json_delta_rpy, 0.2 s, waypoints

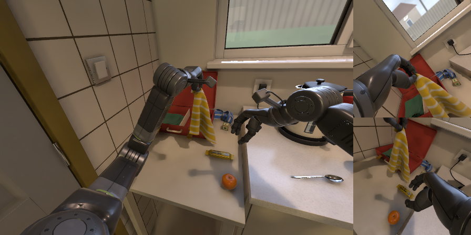R 528 204 1020, -24 32 -91, 73 68 4, 36, tips 15 21 124, 24 73 125, 6 72 125, -10 40 67, -21 39 60. L 567 405 1142, 58 21 -79, -74 -27 -61, 0, tips 17 -43 122, 23 -56 125, 6 -56 124, -10 -43 56, -22 -42 51. Base. Head 44 26. Camera 114 67 1338, 60 63 -50, 69 -72 -7

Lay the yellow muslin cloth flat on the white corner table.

{"right": {"position": {"x": 2.9, "y": 14.7, "z": -6.6}, "rotation": {"roll": 3.7, "pitch": 4.0, "yaw": -4.6}, "grip": 0.37, "thumb": {"thumb_x": 0.1, "thumb_y": -0.1, "thumb_z": 0.0}, "index": {"index_x": 0.0, "index_y": -1.1, "index_z": 0.0}, "middle": {"middle_x": 0.0, "middle_y": 0.6, "middle_z": -0.1}, "ring": {"ring_x": 0.0, "ring_y": 0.0, "ring_z": 0.1}, "little": {"little_x": 0.7, "little_y": 0.2, "little_z": -0.2}}, "left": {"thumb": {"thumb_x": 0.1, "thumb_y": -10.0, "thumb_z": -4.0}, "index": {"index_x": -0.7, "index_y": 5.0, "index_z": -1.5}, "middle": {"middle_x": -0.2, "middle_y": 5.4, "middle_z": -2.6}, "ring": {"ring_x": -0.1, "ring_y": -0.2, "ring_z": -0.3}, "little": {"little_x": 0.3, "little_y": 0.0, "little_z": 0.0}}, "head": {"pan": -0.2, "tilt": 0.0}}
